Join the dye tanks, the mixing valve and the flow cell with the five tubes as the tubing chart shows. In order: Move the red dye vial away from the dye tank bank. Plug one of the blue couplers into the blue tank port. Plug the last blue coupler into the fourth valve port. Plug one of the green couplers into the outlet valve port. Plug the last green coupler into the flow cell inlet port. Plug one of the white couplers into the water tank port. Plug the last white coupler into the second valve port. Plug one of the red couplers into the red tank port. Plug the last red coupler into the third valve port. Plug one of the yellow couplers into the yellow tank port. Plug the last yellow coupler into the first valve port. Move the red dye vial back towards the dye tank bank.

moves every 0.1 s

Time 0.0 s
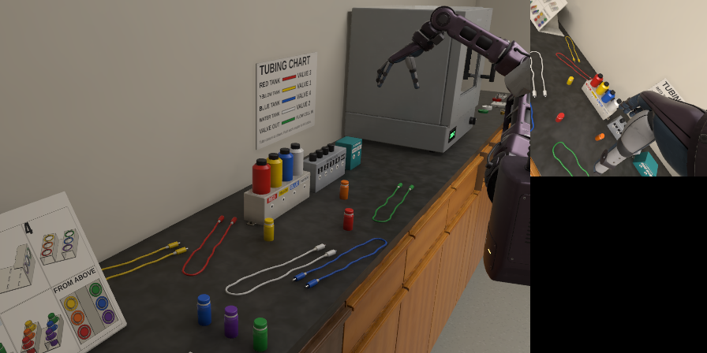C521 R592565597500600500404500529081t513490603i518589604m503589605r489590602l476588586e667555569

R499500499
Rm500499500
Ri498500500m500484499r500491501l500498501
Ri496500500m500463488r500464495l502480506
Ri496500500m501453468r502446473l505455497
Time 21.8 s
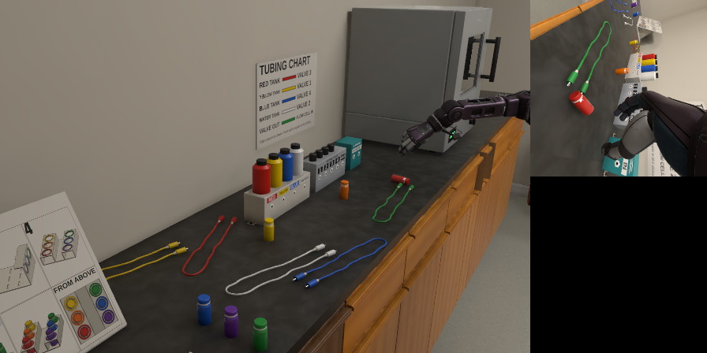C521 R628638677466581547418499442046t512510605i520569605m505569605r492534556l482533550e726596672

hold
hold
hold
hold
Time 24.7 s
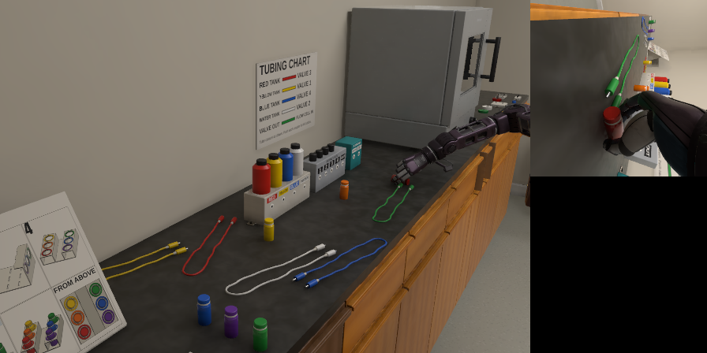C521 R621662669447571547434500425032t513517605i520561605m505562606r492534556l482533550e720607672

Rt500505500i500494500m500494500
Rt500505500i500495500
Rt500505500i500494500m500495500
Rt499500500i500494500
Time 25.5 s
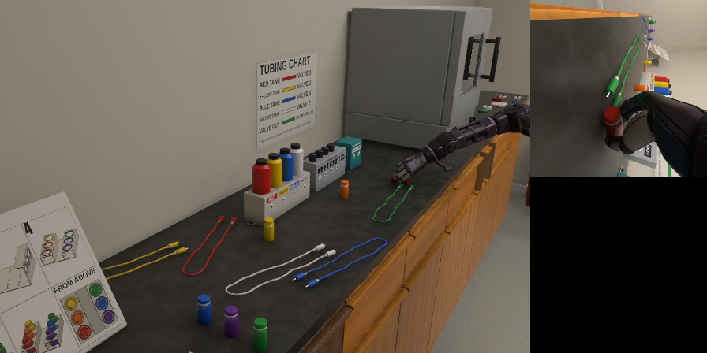C521 R621662669447571547434500425022t513522604i520556605m505556605r492534554l482533548e720607672

Ri499490497m500491496l501501498
Rr500500498
Rr500500498l500500498
hold
Rm499491497r500500498l500500498
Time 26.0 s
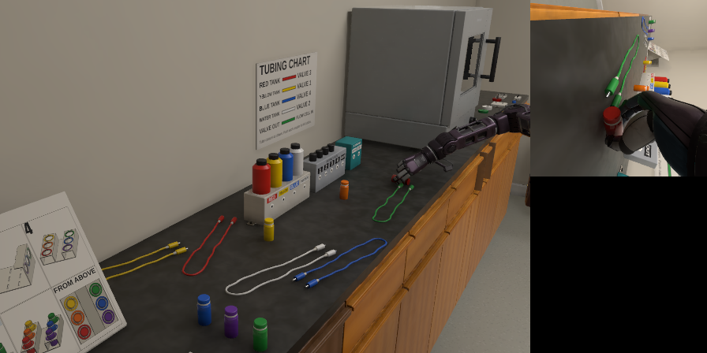C521 R621662669447571547434500425022t513521604i521555605m506556605r492534551l482534546e720607672

hold
Rt502519494r500500498l500501498
R500497499
R500491499
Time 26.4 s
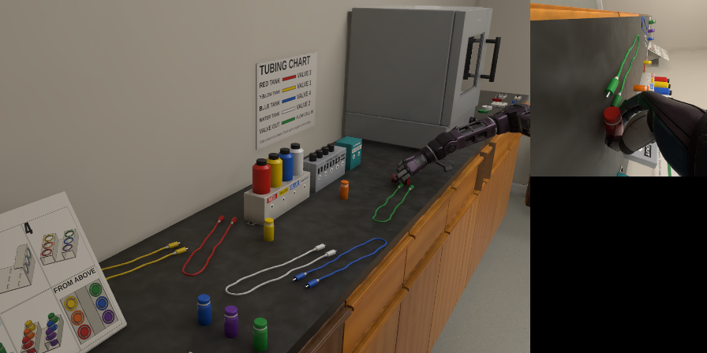C521 R621662669447571547434500425022t513522604i521555605m505556605r492534549l482534544e721607672

R500486499r500501499l500501499
R499483498
R499484498
R500484499
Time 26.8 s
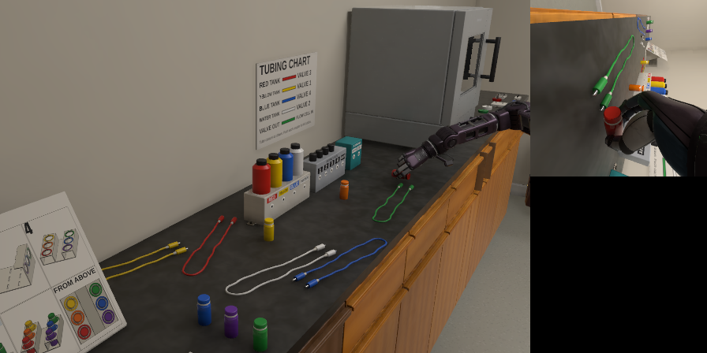C521 R621657669447571547434500425022t513522604i521555605m505556605r492534548l482535543e721604672

R500488499r500501499
hold
hold
hold
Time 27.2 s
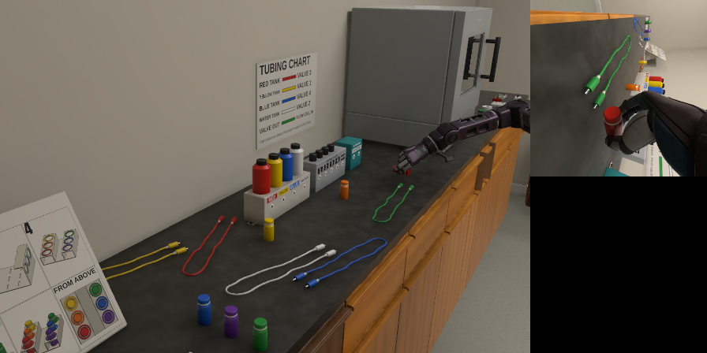C521 R621653669447571547434500425022t513522604i521555605m505556605r492535547l482535543e722603672

R501499502498504498500
R502498505496508496500e498495501
R502496508494511494500
R502495510493512493500
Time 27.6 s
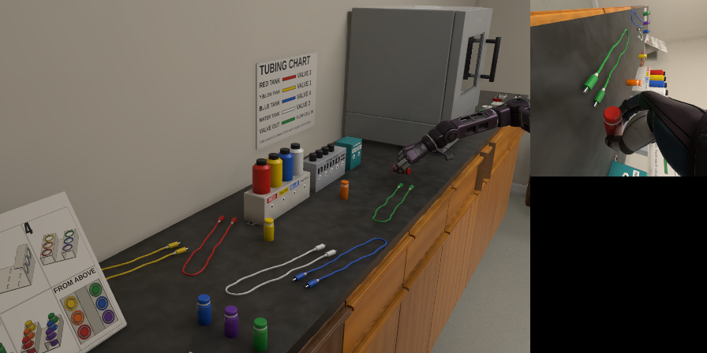C521 R622653671453574548429500430022t513522604i521555605m505556605r492535547l482535543e721602673

R502496511492513493500
R503496511492514493500
R503496511492514493500
R502495512492514494500
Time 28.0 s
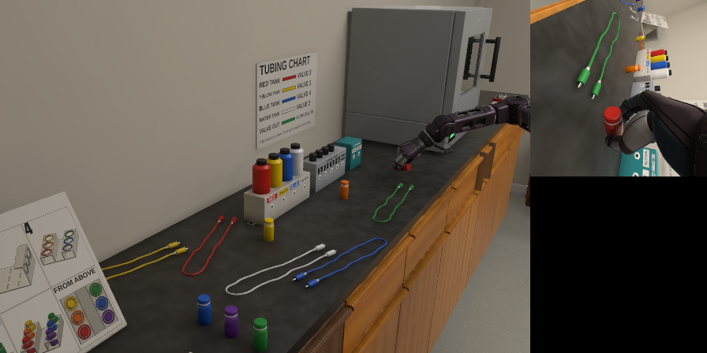C521 R624652676471584545416500445022t513522604i521555605m505556605r492535547l482535543e720600673

R502496512491514495500
R503496512491514495500
R503496512491514495500t503518495i498490497m500491497r499501499
R503496511491514495500
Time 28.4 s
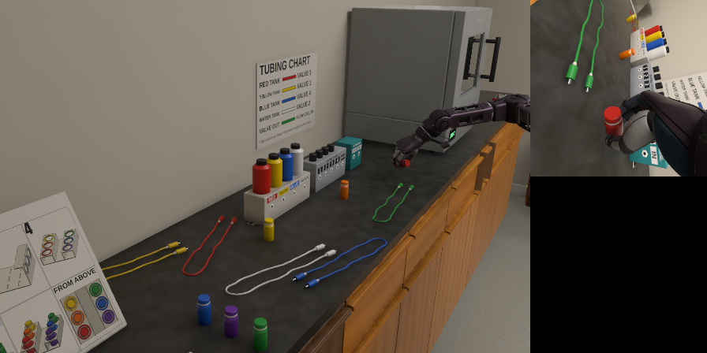C521 R625651680483590540408500460022t513522604i521555605m505556605r492535547l482535543e718599673

R503496512490514496500
R503496512490514497500
R503496512490514498500
R503496512490514498500
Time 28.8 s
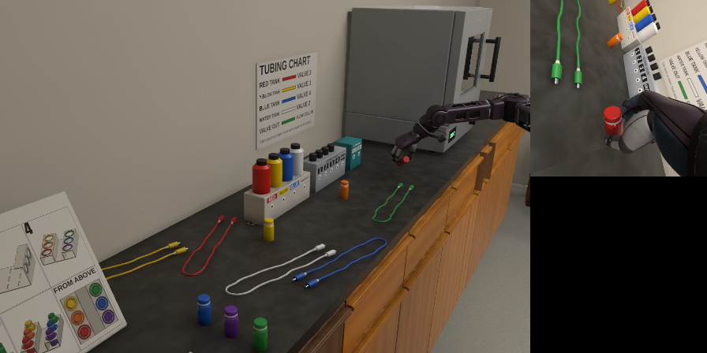C521 R627650685495596528402501480022t514521605i520555605m505556605r491536547l482535543e717598673

R504496513490514498500
R504496513490514498500
R504497513489514499500
R504497512489513500500
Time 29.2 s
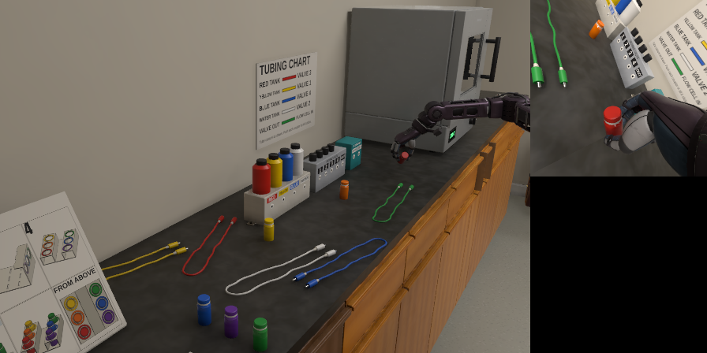C521 R628649690501599514400501498022t514521605i520555605m505556605r491536547l482535543e716598673

R504498512490514500500t501519494i498490497m500492497
R504499512490514500500e499499500
R504500512490514501500e500500500
R505501513490514502500e502501500
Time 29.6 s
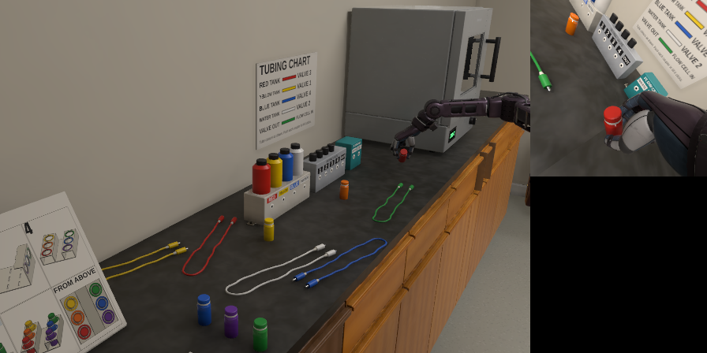C521 R630648695501600499401501517022t514521604i520555605m505556605r491536547l482535543e715598673

R505502513490514502500e502503500
R505502513490514503500e503503500
R505503512490513503500
R506504512490514504500t500519494
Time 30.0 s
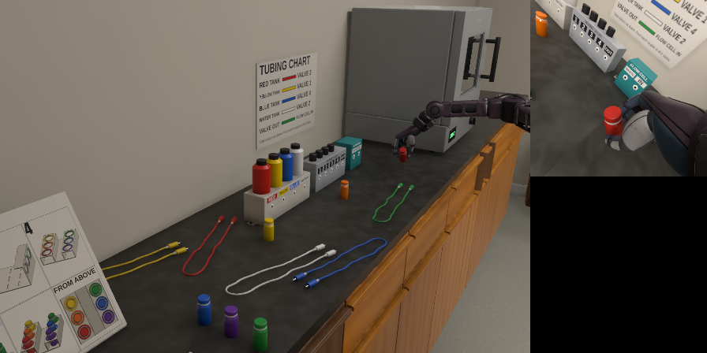C521 R632650700496599485406502535022t514521604i520555605m505556605r491536547l482535543e716599673

R505504512491514504500
R505504512491514504500
R505504512491513505500
R505504511491513506500
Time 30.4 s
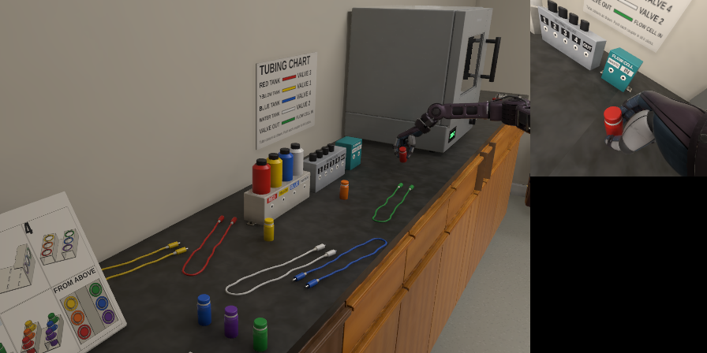C521 R633651705487596474414502551022t513522604i520555605m505556605r491536547l482535543e718601673

R506504511491514506500
R506504512491514506500
R506504512492514506500
R506504511493514507500
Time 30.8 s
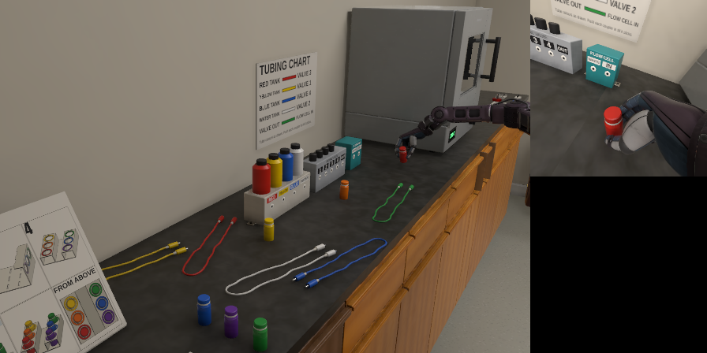C521 R635653710473590466425502566022t513522604i520555605m505556605r491536547l482535543e720604673

R506504511493514507500
R506504511493514508500
R506504511493514508500
R506504511494514509500
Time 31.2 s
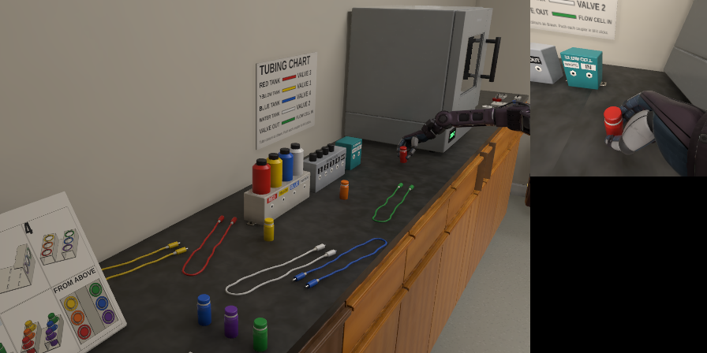C521 R637655715458584465439502579022t513522604i520555605m505556605r491536547l482535543e723606672

R506504510494514509500
R505504509494513509500
R505504508495512507500
R504503506497509506500
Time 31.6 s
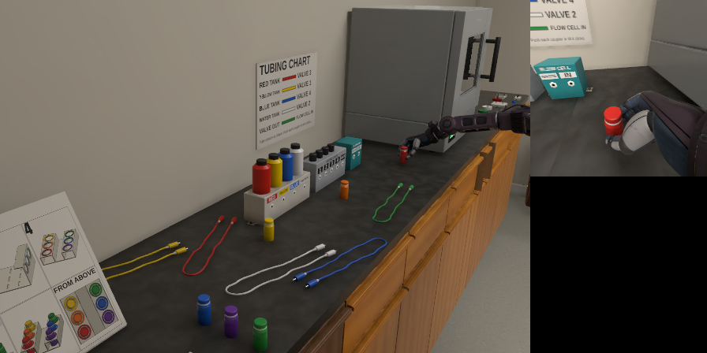C521 R639656719442575467453503588022t513522604i520555605m505556605r491536547l482535543e726608672

R502501503499505503500
hold
hold
R500499498500500500500
hold
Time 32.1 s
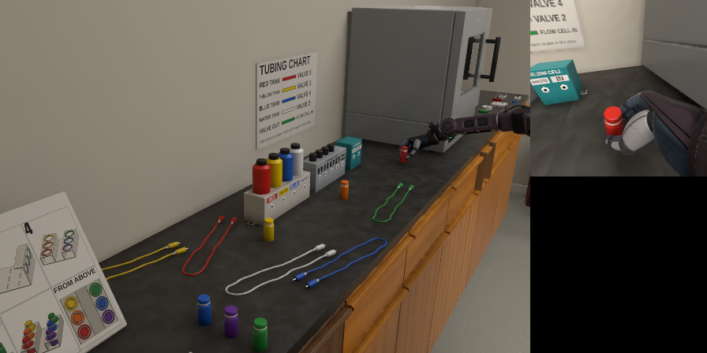C521 R639657720439573469457503590022t513522604i520555605m505556605r491536547l482535543e727608672

R500501498
R499504498500500498500
R498507499499500497500e494498500
R498507499499500497500
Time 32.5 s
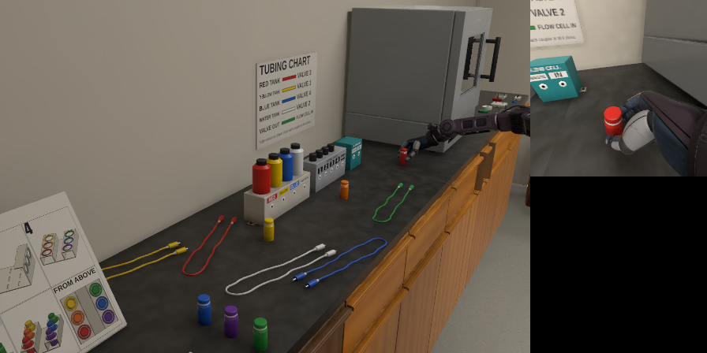C521 R639659720441574468457504590022t513522604i520555605m505556605r491536547l482535543e725608672

R499505499499500497500
hold
hold
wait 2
Rt500509498i499495499m500496499
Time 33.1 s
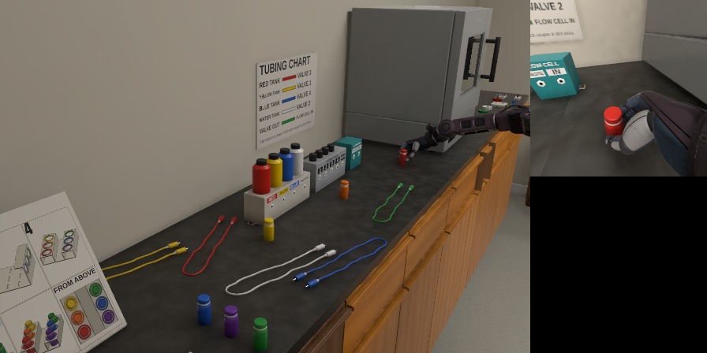C521 R639660720442575468457506590022t513522604i520555605m505556605r491536547l482535543e724608672

Rt499500500i500499500m500499500
Rt500498500i500502500m500502500
Rt500496500i500504500m500504500
R499500499t500491500i500512500m500511500r500500501l500500501
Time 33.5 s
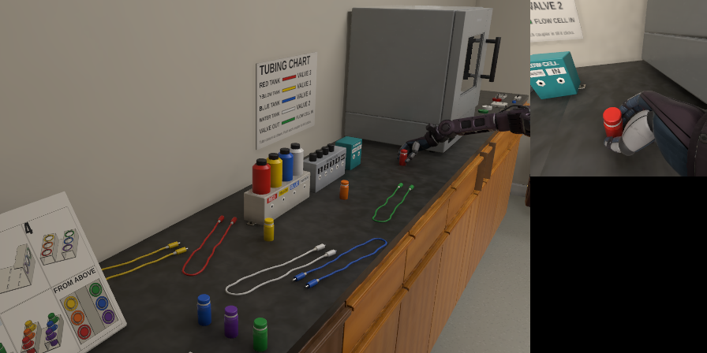C521 R639660720442575468457506590027t513518605i520557605m505558605r491536547l482535543e724608672

Rt500489500i500512500m500512500r501497503l500498504
Rt500493500m500508500r500498505l500499503
Ri500503500r500499503l501498504
Rr500500502l500500502
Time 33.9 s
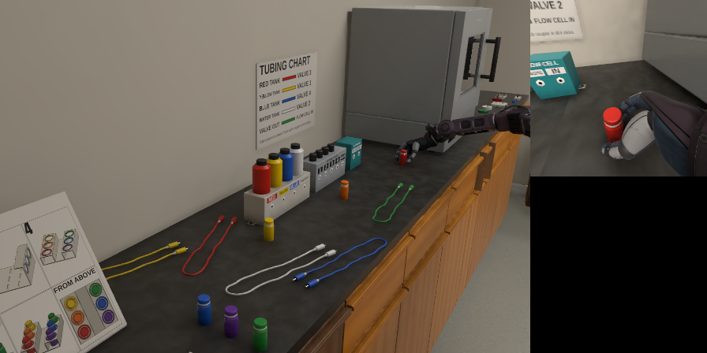C521 R639660720442575468457506590047t513509605i520569605m505569605r491534551l482533547e724608672

Rr500501503
Rl500500501
Rr500501503l501500501
Rt500501500r500500502
Rl500500501
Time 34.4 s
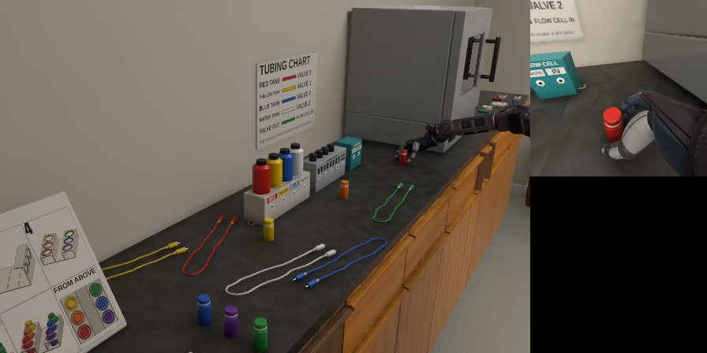C521 R639660720442575468457506590047t513510605i520568605m505569605r492535555l482534549e724608672

R501494499r500499501l500500501
R503486500
R505476501
R506469501
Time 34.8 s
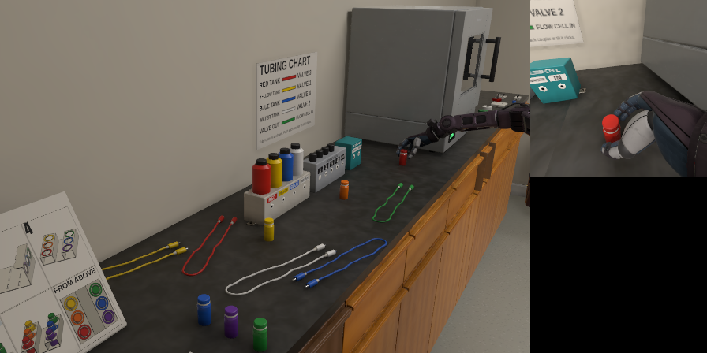C521 R640654721442575468457506590046t513510605i520568605m505569605r492534555l482533549e725606672

R506468501
R505474501
R503482500
hold
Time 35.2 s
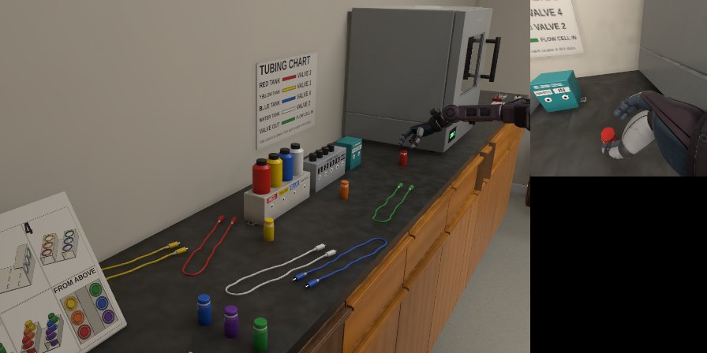C521 R642645722442575468457506590046t513510605i520568605m505569605r492534555l482533549e728603672

hold
hold
R495496488501498499500
R490493476502496498500
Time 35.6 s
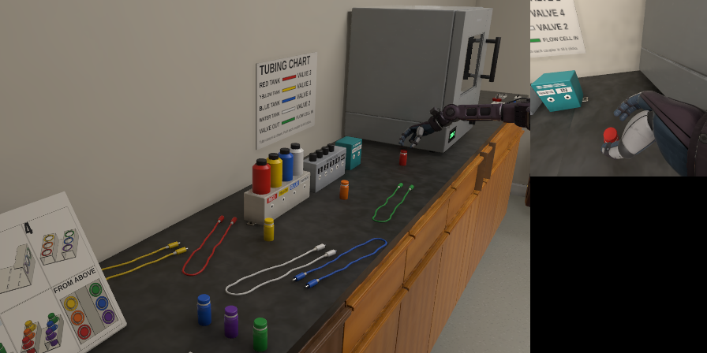C521 R641645720443576467456506590046t513510605i520568605m505569605r492534555l482533549e728603672

R483489463503494496500
R478488456504493495500e498487500
R472489452505492494500e490486501
R468491451505492494500e483488502
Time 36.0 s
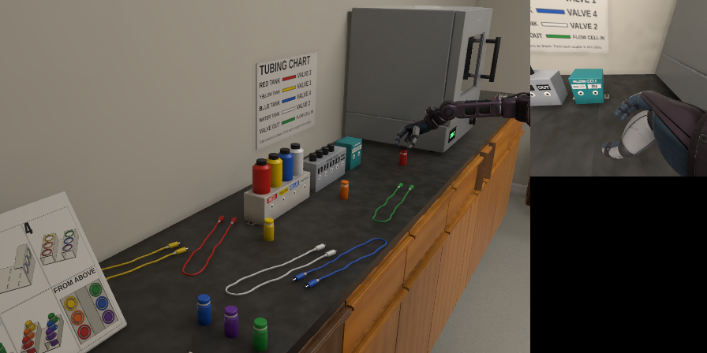C521 R632641703452581467448504585046t513510605i520568605m505569605r492534555l482533549e728598672

R466494452505492494500e476490502
R464493453505492494500
R463495454505492494500
R462495454505492494500
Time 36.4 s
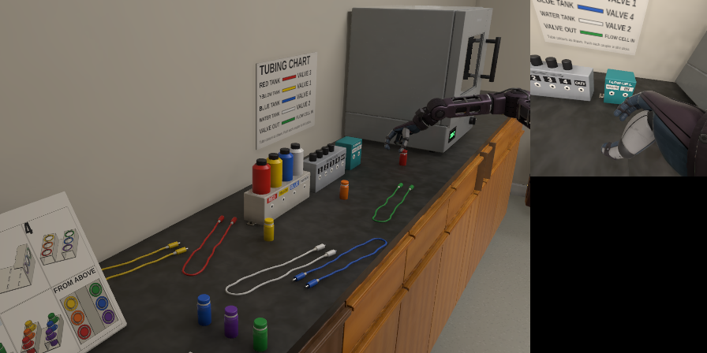C521 R618639686462587468440503580046t513510605i520568605m505569605r492534555l482533549e717594672

R463496454505492495500
R463496454506492495500e459488494
R463496454506492495500e457487491
R463495455506492495500e456488488
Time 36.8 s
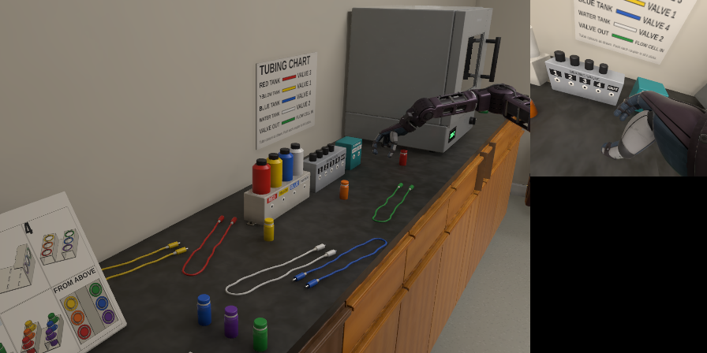C521 R603638669472592471432502573046t513510605i520568605m505569605r492534555l482533549e701590670

R463495454506492495500e456490485
R464496454506492496500e455491482
R464499454507492496500e455494479
R464502455507492496500e456496476
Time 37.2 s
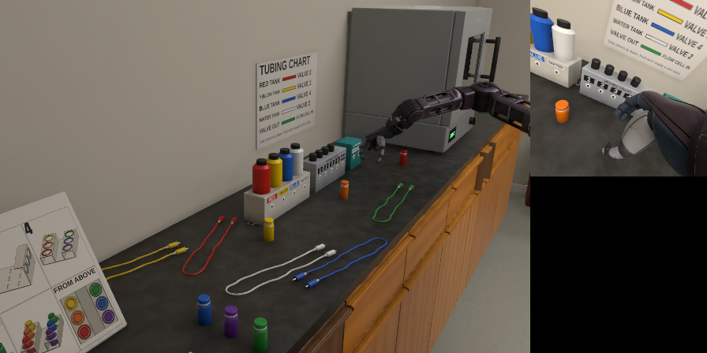C521 R589637652481595477424501565046t513510605i520568605m505569605r492534555l482533549e683586664

R466511457507492496500e456502474
R470518462507492496500e460506474
R479521472505494497500e471509480
R487518482504496499500
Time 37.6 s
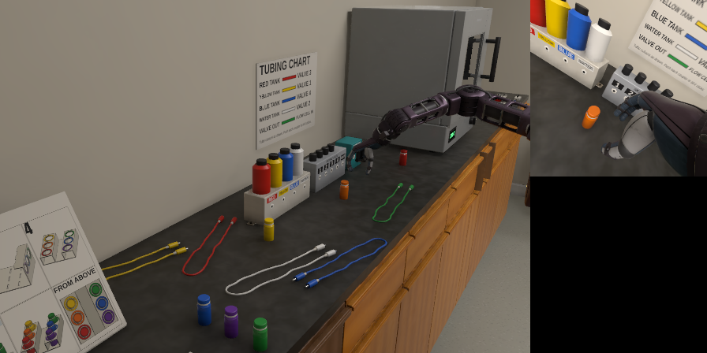C521 R578644639488598483419500558046t513510605i520568605m505569605r492534555l482533549e667588654

R494511491502498500500
hold
hold
hold
R491501495
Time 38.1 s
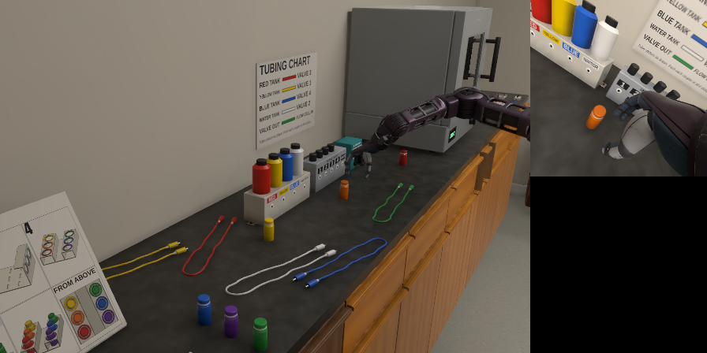C521 R577646638488598484418500557046t513510605i520568605m505569605r492534555l482533549e665589653

R482502492
R474506488
R473509488
R482514491
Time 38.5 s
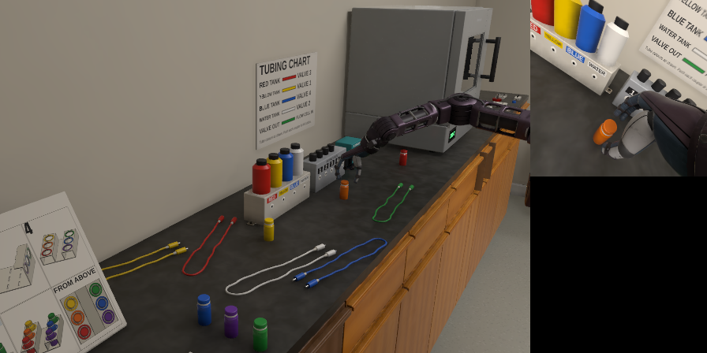C521 R568648635489598484418500557046t513510605i520568605m505569605r492534555l482533549e658593646

R492517496
R499518499
R501516500
R501510499
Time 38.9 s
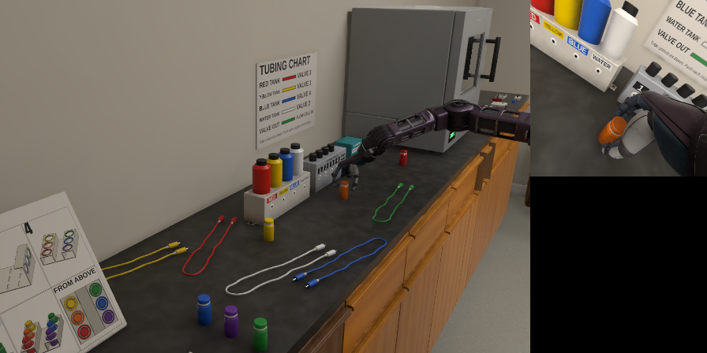C521 R566656635488598484418500557046t513510605i520568605m505569605r492534555l482533549e656598644

R500504498
hold
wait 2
Rt500505500i500495500m500495500l501499501
hold
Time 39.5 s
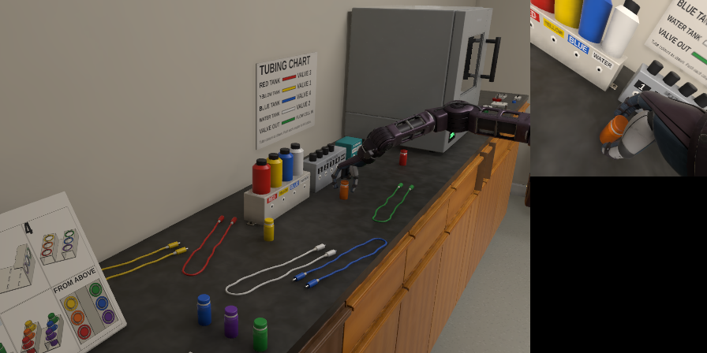C521 R566656634488598484418500557046t513510605i520568605m505569605r492534555l482533549e655598644

Ri500495500m500495500
Rt500504500i500495500m500495500
Rt500504500i500494500m500495500
Rt500504500i500494500m500495500
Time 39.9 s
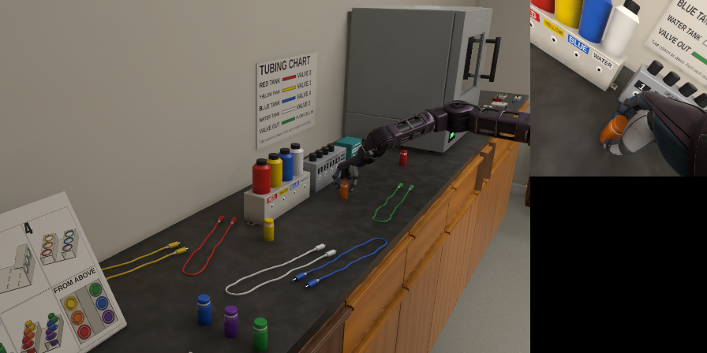C521 R566656634488598484418500557032t513516605i520561606m505561605r492534556l482533550e655598644

Rt500505500i500494500m500494500
Rt500505500i500494500m500494500
Rt500505500i500494500m500494500
Rt500502499i500498499m500499499
